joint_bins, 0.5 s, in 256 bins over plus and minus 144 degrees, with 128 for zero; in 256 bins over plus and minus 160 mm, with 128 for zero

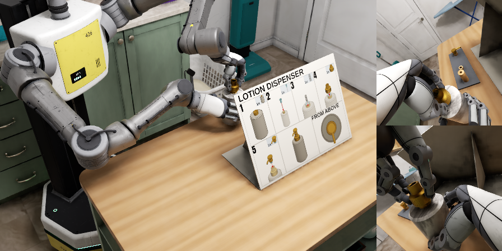R joints 67 27 -58 97 -152 52 -61, 651 177 70, 14 84 -53, 99 -16 0, 68, tips 12 9 134, 25 93 135, 7 94 135, -11 91 132. L joints 110 47 -99 103 95 -104 153, 653 182 153, 0 0 -100, -16 -99 0, 29, tips 15 -27 134, 26 -72 136, 7 -72 135, -11 -46 60. Torso joints 627. Base. Camera 1150 -860 906, -43 65 -63, 84 54 -2

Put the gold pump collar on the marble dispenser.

128 128 128 128 128 128 128 131 128 128 128 128 128 128 128 128 128 128 128 128 125 141 128 143 105 150 90 34 129 121 124 127 131 126 128 131 126 128 128 128 128 128 128 128
